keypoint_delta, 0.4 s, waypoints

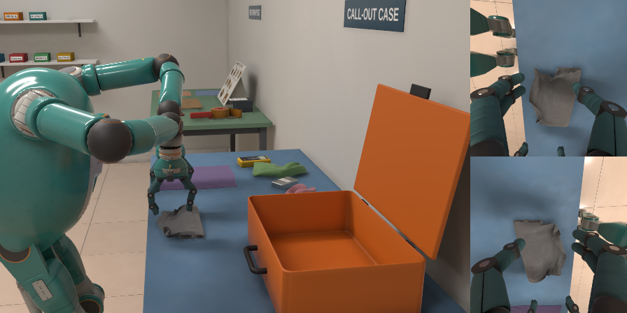R -179 526 1356, -1 100 3, -99 0 -14, 75, tips 0 -46 146, 12 45 147, -12 45 147. L -203 528 1545, -1 100 -1, 99 1 15, 75, tips 0 46 145, 12 -45 147, -12 -45 147. Base. Camera 1419, 0 27 96, 100 1 0

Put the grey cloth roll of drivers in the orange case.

R544500506508500490499501489t500500500i500500500m500500500 L543501512506500500497501501t500500500i500500500m500500500
